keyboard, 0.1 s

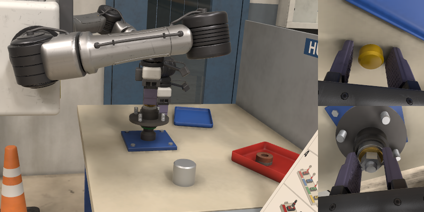R -8 330 1219, 0 100 0, 2 0 -100, 34. L 32 457 1505, 0 100 0, 22 0 -98, 50. Base. Camera 471, 2 28 96, 100 -6 0

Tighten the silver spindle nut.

R> q13
